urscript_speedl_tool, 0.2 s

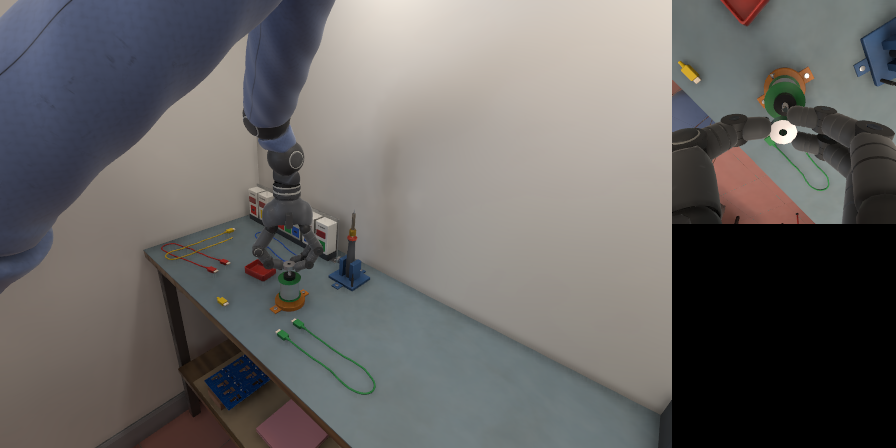R -91 462 685, 2 100 -6, 98 -1 20, 18, tips 0 -24 158, 15 12 160, -15 20 160. Base. Camera 1354, 2 45 89, 100 -4 0

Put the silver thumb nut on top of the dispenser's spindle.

speedl(in_tool([0.027, 0.001, 0.005, 0.00, 0.00, 0.00]), a=5)
rq_move(250)
set_thumb([0.000, 0.000, 0.000])
set_index([0.000, 0.000, 0.000])
set_middle([0.000, 0.000, 0.000])
set_base([0.000, 0.000, 0.00])
